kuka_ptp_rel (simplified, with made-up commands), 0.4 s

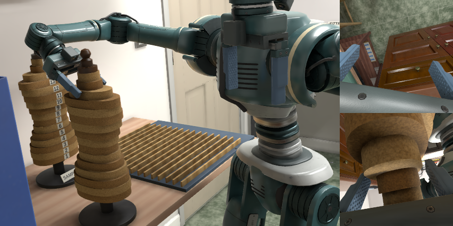R joints 107 51 -102 79 151 -95 -88, 442 -202 391, -40 66 -63, -86 -50 2, 87. L joints -2 120 32 114 -50 100 -143, 316 327 469, 0 0 -100, 0 100 0, 110. Torso joints 490. Base. Camera 734 867 654, -42 -86 -31, -89 46 -8

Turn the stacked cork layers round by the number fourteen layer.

R: PTP_REL {A1 -0.09, A2 0.03, A3 0.05, A4 0.01, A5 -0.02, A6 0.03, A7 -0.02}
R: GRIP(47.8)
